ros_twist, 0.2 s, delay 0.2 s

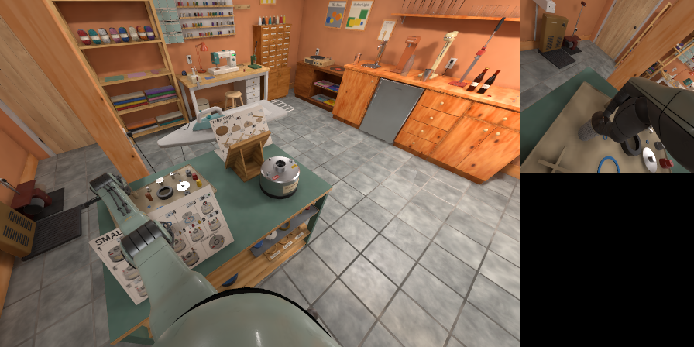R 745 516 127, 4 2 -100, 87 49 5, 2, tips 19 41 148, 21 71 150, 8 52 85, -13 48 75. Base. Head -12 44. Camera 111 -16 819, 70 -14 -69, -20 -98 0

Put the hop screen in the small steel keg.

twist: {linear: {x: 0.003, y: -0.036, z: 0.067}, angular: {x: 0.00, y: 0.00, z: 0.00}}
gripper: {position: 0.000}
thumb: {thumb_x: 0.000, thumb_y: 0.000, thumb_z: 0.000}
index: {index_x: 0.000, index_y: 0.000, index_z: 0.000}
middle: {middle_x: 0.000, middle_y: 0.001, middle_z: -0.014}
ring: {ring_x: 0.000, ring_y: 0.005, ring_z: -0.014}
cmd_vel: {linear: {x: 0.000, y: 0.000}, angular: {z: 0.00}}
head: {pan: 0.00, tilt: 0.00}
